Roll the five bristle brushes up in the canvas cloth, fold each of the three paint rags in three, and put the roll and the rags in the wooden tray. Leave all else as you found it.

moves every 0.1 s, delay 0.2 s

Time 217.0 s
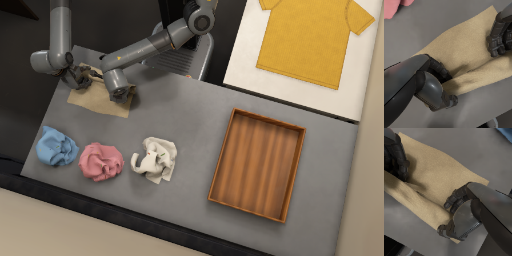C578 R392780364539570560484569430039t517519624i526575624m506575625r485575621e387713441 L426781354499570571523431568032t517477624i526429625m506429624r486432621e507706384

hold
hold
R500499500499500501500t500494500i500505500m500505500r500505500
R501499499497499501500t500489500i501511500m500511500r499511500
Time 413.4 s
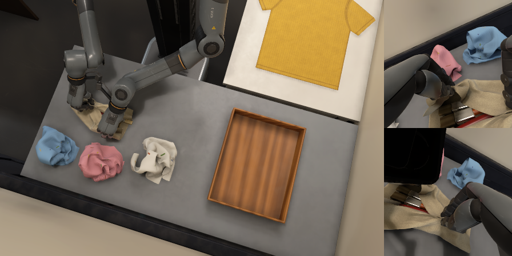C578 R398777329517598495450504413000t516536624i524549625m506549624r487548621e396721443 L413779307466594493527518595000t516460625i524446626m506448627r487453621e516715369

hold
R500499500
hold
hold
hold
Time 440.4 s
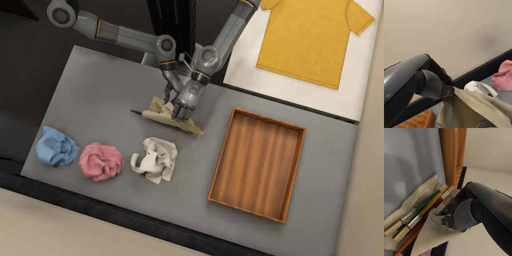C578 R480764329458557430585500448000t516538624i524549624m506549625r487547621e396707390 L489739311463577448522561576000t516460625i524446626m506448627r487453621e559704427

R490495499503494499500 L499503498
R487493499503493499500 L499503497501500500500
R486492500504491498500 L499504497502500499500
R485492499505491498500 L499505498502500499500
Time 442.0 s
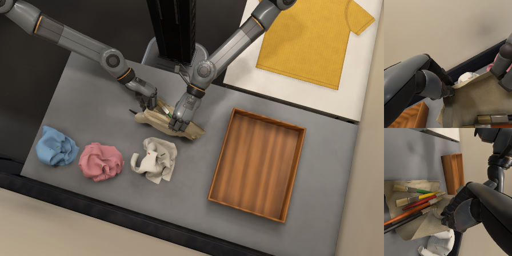C578 R460754322497577436600501496000t516538624i524549624m506550626r487551623e364678383 L485747303466585461525549584000t517460625i524446626m506448627r487453621e571698402

R487499485505493500500 L498506488505500498500
R488501485504494500500 L499506488505499498500
R488503485504495500500 L499506488504499497500
R489505485503496500500 L499506487504499497500
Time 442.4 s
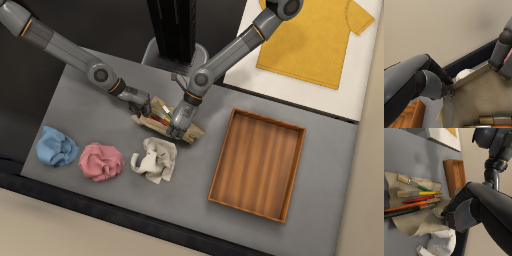C578 R456753315505582443600501509000t515538624i524549624m506550626r487552623e364667377 L483750299468589467525541587000t517459625i524446626m506448627r487453621e572695391

R490507484503497500500 L499505486504500498500
R491508484503498500500 L499505486504500498500
R491508484502498500500 L498505487504499498500e496494480
R490509485502498501500 L498505487504499498500e496493480
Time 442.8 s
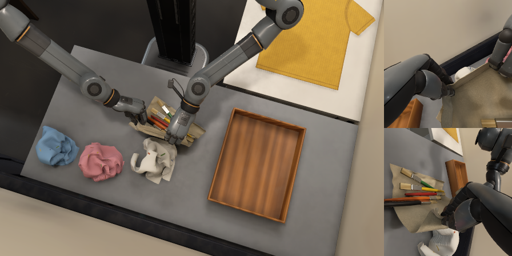C578 R453756309508585448599500516000t515539624i524549624m506550626r487553623e368663373 L481752294470591473527535590000t517459625i524445626m506448627r487453621e571693382

R491509485502498501500 L498505487504500498500
R491508484502498500500 L498505487504500498500
R491509484502498500500 L498504486504499498500
R491509484502498501500 L498505486503499498500
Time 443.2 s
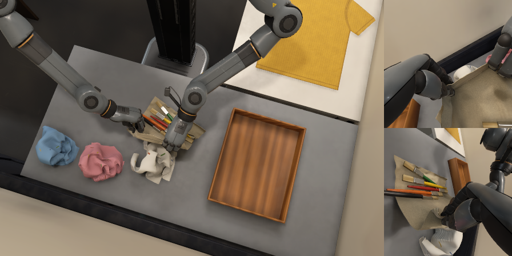C578 R450759303510587452598501521000t515539624i524549624m506550626r487552623e373663370 L479754289471594479527529592000t517459625i524445626m506448627r487453621e569691374

R491509485502498501500 L498505487503500498500
R491508484502498501500 L498505487504500498500
R491509484502498501500 L498504487504500498500
R491509484502497500500 L498504487504500498500
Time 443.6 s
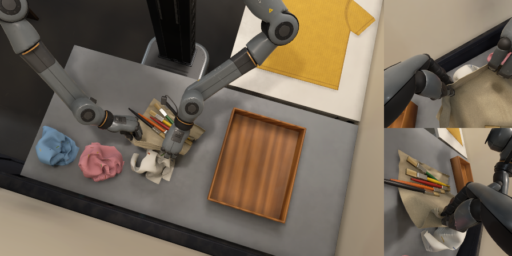C578 R447763296511589456597500526000t515539624i524549624m506550626r487552623e380665367 L477756283473595484527523593000t517459625i524445626m506448627r487453621e566690367

R491509485503497500500 L498505487504499499500
R491508486502498501500 L498504489503499499500
R492506488501499501500 L499503490503500498500
R494505491501500501500 L500502493
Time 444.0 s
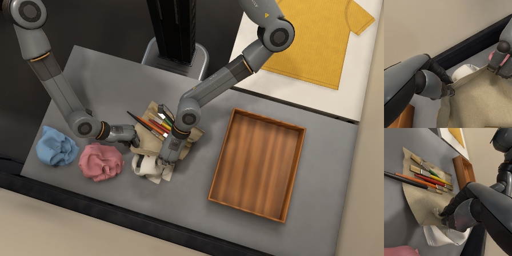C578 R445766290513591460595500531000t515539624i524549624m506550626r487552623e389670365 L476758279475596490527518595000t517459625i524445626m506448627r487453621e562688360

R495504494 L501501495
hold
R497502499500501500500
hold
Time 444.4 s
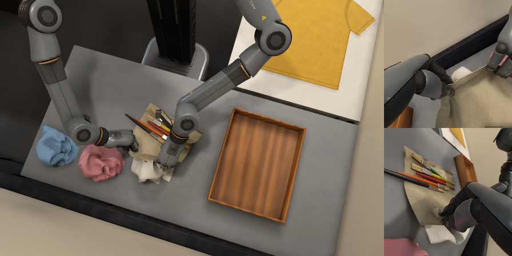C578 R444767286513591462595500533000t515539624i524549624m506550626r487552623e397676365 L474759276476597492528515595000t517459625i524445626m506448627r487453621e559687357

hold
hold
hold
hold
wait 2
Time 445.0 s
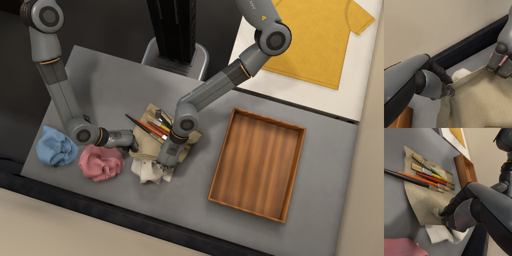C578 R444768286514591462594500533000t515539624i524549624m506550626r487552623e397677366 L474759276476597492528515595000t517459625i524445626m506448627r487453621e559687357

hold
hold
hold
hold
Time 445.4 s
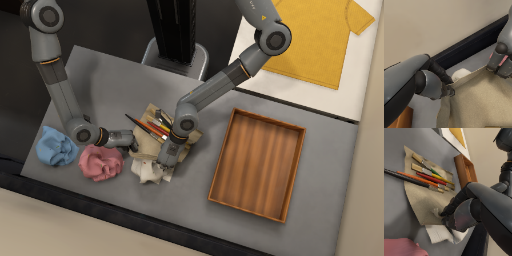C578 R444767286514591462595500533000t515539624i524549624m506550626r487552623e397677366 L474759276476597492528515595000t517459625i524445626m506448627r487453621e559687357

hold
hold
hold
hold
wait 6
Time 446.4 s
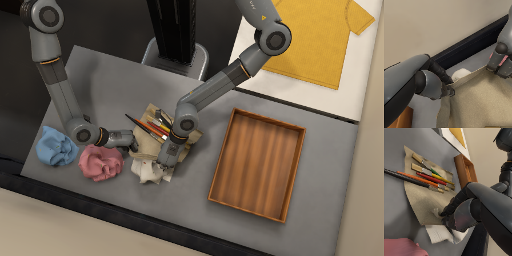C578 R444767286514591462595500533000t515539624i524549624m506550626r487552623e397677366 L474759276476597492528515595000t517459625i524445626m506448627r487453621e559687357

hold
R497502499t504523491i499488495m500493496r500495497 L502502499501499499500t502483494i499511496m500506496r500497501
Rt503506497i500505500m500507499r499507499 Lt500499498i500498499m500493498r499491501
R498504498t502485500i502522501m500519500r498522500 L501502498501500500500t500518499i502483499m500482499r498475501
R499504497t502478500i502526500m500529501r498521499 L500502498501500500500t500525499i502480499m500478500r497471501
R502504498t501476500i502522499m500521499r499516499 L497502498501500500500t500523500i502482499m500485499r498481499e497496494
R501503498t500487500m500510499r499507498 L497502498501500499500m500490499e496496493
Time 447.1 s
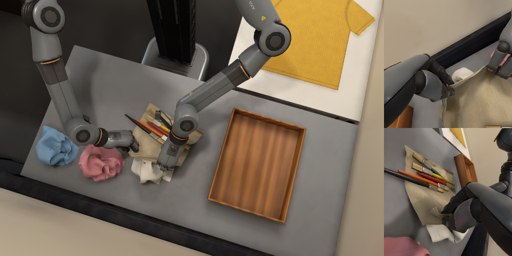C578 R443768286513591462595500532000t515540623i524552625m506554625r487557622e398678366 L475760275477597493527513595000t517459624i524443626m506445625r487447622e559687356

R500502498t500496500i500504500 L498501497501500499500t500504500e497498495
R500501499e510510505 L498500497501500500500i500499500m500497500e497499497
R499499499e505505503 L498499497
R498497499500501500500e496497499 L498498497
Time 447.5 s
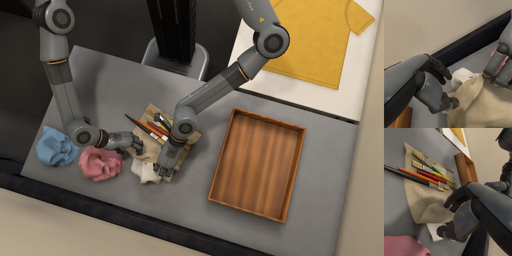C578 R443769285513591462595500532044t517516623i526577624m506577625r485576621e403683368 L474761274477597495527511596043t517483624i526423624m506424624r485423621e557686354

R496496498 L499497496
R496495498500501500500 L499496495
R497495499 L499496495
R496495499500501500500 L500496496
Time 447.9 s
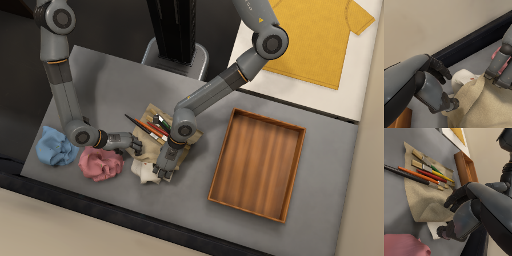C578 R442768284513591461595500531044t517517623i526577625m506577625r485577621e403683368 L473760272477597495527511596044t517484624i526423624m506423624r485423621e556685353

R496496500500501500500 L500495496
R496494501500502500500 L501494496
R495492504500503500500 L503492498
R493490507501504500500 L505490500
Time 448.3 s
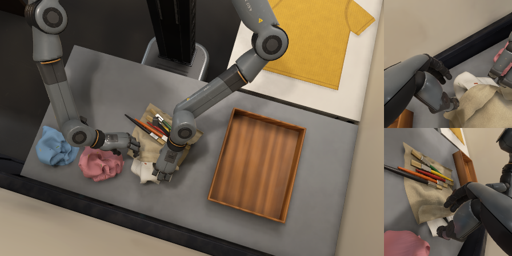C578 R441766284512591461596500530044t517517623i526577625m506577625r485577621e398679366 L473758270477597496527511596044t517484624i526423624m506423624r485423621e556684351

R493488510501505500500 L507488501499500500500
R494487511501506500500 L508487501
R493487511501506500500 L509487502499500501500
R493487511501506500500 L509486502
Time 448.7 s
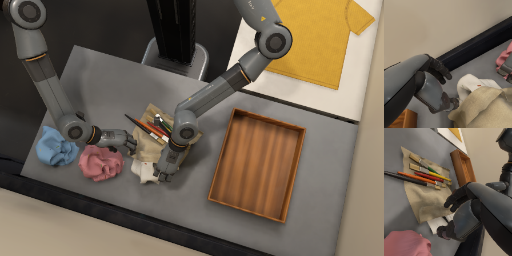C578 R438762286509592461597500523044t517517623i526577625m506577625r485577621e387669365 L475754270477597495527512595044t517484624i526423624m506423624r485423621e558681351

R493487511501505500500 L508487501499501500500
R493488511501505500500 L508487501
R494490508501504500500 L506490501499500500500
R496494506501503500500 L504494501
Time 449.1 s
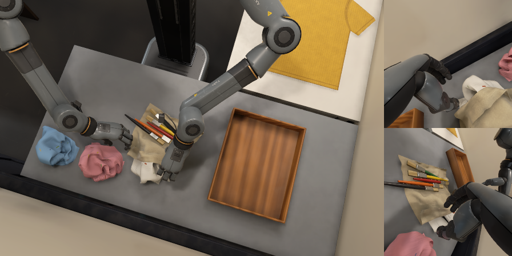C578 R435757291506592462599500516044t517517623i526577625m506577625r485577621e377661367 L479749270476597494527513595044t517484624i526423624m506423624r485423621e563677353

R499497503 L502497501
L501499500
hold
hold
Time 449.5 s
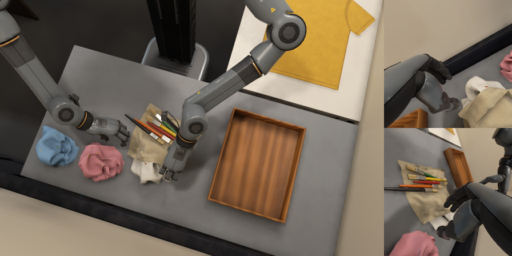C578 R433753294504593462600500510044t517517623i526577625m506577625r485577621e373657368 L481745271477597492528514595044t517484624i526423624m506423624r485423621e565675354

R499501502501501499500t500504500i500497500m500497500r500498500 L502501504t500496500i500502500m500503500r500503500
R498503505501503499500t500506500i500495500m500495500r500495500 L505502509t500491500i499508500m500508500r501508500
R497505510502505498500m500495500 L509503516499501501500t500487500i499512500m500512500r501512500
R497506513503507497500t500504500i500495500m500494500r500496500 L512504522498502501500t500488500i499511500m500512500r501512500
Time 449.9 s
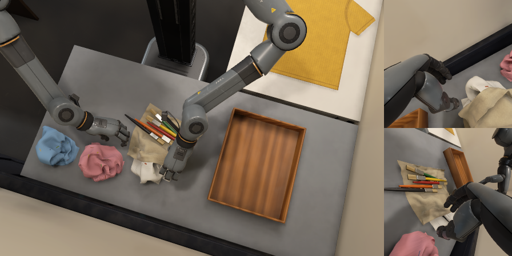C578 R433754294504593463600499509043t517517623i526576625m506577625r485577621e373657369 L481745271476597493528514595043t517483624i526423624m506424624r485424621e565675354

R496508516504509496500t500504500i500495500m500494500r500496500 L516507527498503501500t500498500i500503500m500501500r500505500
R495510519505511495500i500495500m500494500r500496500 L518508531499503501500t500495498i500503499m500501499r500505500
R495510519505512495500t500503500i500495500m500494500r500496500 L519508533499503501500t500498500i500502500m500503500r500502500e519494526
R494510519505511495500t500504500i500495500m500494500r500496500 L519508533498503501500t500497500i500504500r500502500e518494527
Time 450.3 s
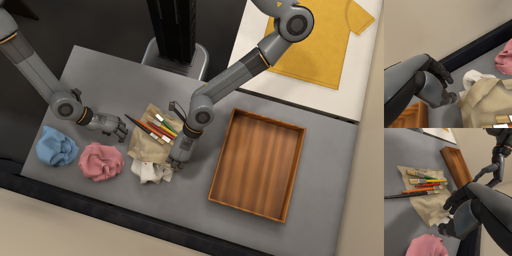C578 R431757299504594467600495499030t517523623i526570625m506569625r485571621e368658372 L487747280475596491530516594019t517470624i525435625m506436625r486437621e571675362

R494511519505511495500i500495500m500494500r500496500 L519509532498503500500t500498501m500504501r500501500e516497529
R494511519505511495500t500504500i500495500m500494500r500496500 L519509532499503500500t500497499m500501499
R495510520505511495500t500504500i500495500m500494500r500496500 L519508532499503501500t501490498i500505499m500503499
R495510520505511494500t500504500i500495500m500494500r500496500 L519508533498503501500t500499500i500501500m500501500
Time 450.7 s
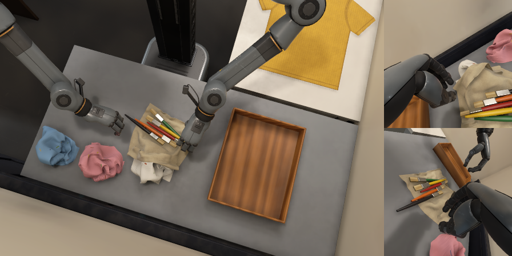C578 R429761308506596474597488481019t517527624i525564625m506562625r486566621e361663378 L495751294474596489534519592013t517468624i525438624m506438625r486439621e579673374

R495510519505511494500t500504500i500495500m500494500r500496500 L518508533498503501500t500502501
R494511519505511495500t499504500i499495500m500495500r500496500 L518509532498503501500
R494511519505511495500t499505500i499494500r500496500 L518509532499503501500
R495511519505511495500t500505500m500498499r500496500 L518509531499503501500
